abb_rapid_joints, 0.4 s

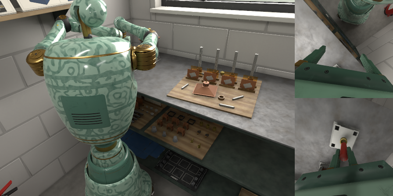R joints 98 11 -76 63 127 -127 103, 592 -69 998, 0 0 -100, 12 99 0, 21. L joints 121 0 -101 106 134 -87 127, 342 -70 989, 0 -1 -100, 0 100 -1, 110. Torso joints 281. Base. Camera -786 -286 1497, 84 4 -54, 1 -100 -6
T_ROB_R: MoveAbsJ [97.6,10.8,-76.0,63.3,126.7,-126.5,103.3], vmax, fine, tool0;
T_ROB_R: g_MoveTo 20.9;
T_ROB_L: MoveAbsJ [121.4,-0.4,-101.2,106.3,133.7,-87.0,127.4], vmax, fine, tool0;
T_ROB_L: g_MoveTo 110.0;
Set_torso [281.2];
Set_base [0.0,0.0,0.0];

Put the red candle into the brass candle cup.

T_ROB_R: MoveAbsJ [97.1,11.2,-76.1,64.1,126.2,-126.0,103.3], vmax, fine, tool0;
T_ROB_R: g_MoveTo 0.0;
